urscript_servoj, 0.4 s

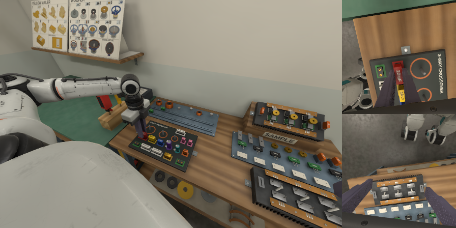R joints 125 47 -99 109 -62 98 -118, 392 -202 235, 0 0 -100, 0 100 0, 128. L joints 103 92 -108 124 87 -86 -41, 323 407 35, 0 0 -100, 96 28 0, 17. Torso joints 351. Base. Head 41 40. Camera 134 56 471, 58 50 -64, 66 -75 0
servoj([2.1790, 0.8235, -1.7323, 1.9040, -1.0886, 1.7087, -2.0582]) # right
rq_move(0) # right
servoj([1.8033, 1.6060, -1.8824, 2.1708, 1.5196, -1.5094, -0.7160]) # left
rq_move(222) # left
set_torso([0.351])
set_base([0.000, 0.000, 0.0000])
set_head([0.7171, 0.6969])

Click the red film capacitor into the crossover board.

servoj([2.1773, 0.8235, -1.7334, 1.9046, -1.0903, 1.7070, -2.0584]) # right
servoj([1.8049, 1.6080, -1.8794, 2.1693, 1.5223, -1.5136, -0.7196]) # left
rq_move(192) # left
set_base([0.000, 0.000, -0.0002])
